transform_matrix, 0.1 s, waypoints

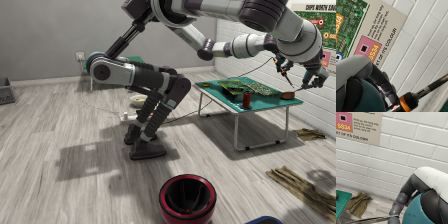R 768 -452 434, 8 37 -93, 99 -12 3, 0, tips 24 48 133, 28 65 135, 9 56 79. L 900 -102 443, 22 45 -86, -97 20 -14, 17, tips 22 -38 154, 32 -76 153, 5 -76 152. Base. Camera -276 -1387 843, 28 88 -39, 95 -31 -2
right matrix: 0.098 0.992 0.076 0.768 0.922 -0.120 0.367 -0.452 0.373 0.033 -0.927 0.434; gripper: 0.000; thumb: 0.024 0.048 0.133; index: 0.028 0.065 0.135; middle: 0.009 0.056 0.079
left matrix: -0.107 -0.971 0.216 0.900 -0.869 0.197 0.454 -0.102 -0.484 -0.139 -0.864 0.443; gripper: 0.017; thumb: 0.022 -0.038 0.154; index: 0.032 -0.076 0.153; middle: 0.005 -0.076 0.152
base: 0.000 0.000 0.000

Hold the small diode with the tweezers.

right matrix: 0.095 0.993 0.074 0.768 0.922 -0.116 0.368 -0.451 0.374 0.034 -0.927 0.435; gripper: 0.001; thumb: 0.026 0.055 0.130; index: 0.029 0.059 0.131
left matrix: -0.107 -0.971 0.216 0.901 -0.869 0.197 0.454 -0.102 -0.483 -0.139 -0.864 0.444; gripper: 0.002; thumb: 0.023 -0.056 0.149; index: 0.031 -0.068 0.150; middle: 0.006 -0.070 0.149
base: 0.000 0.000 0.001
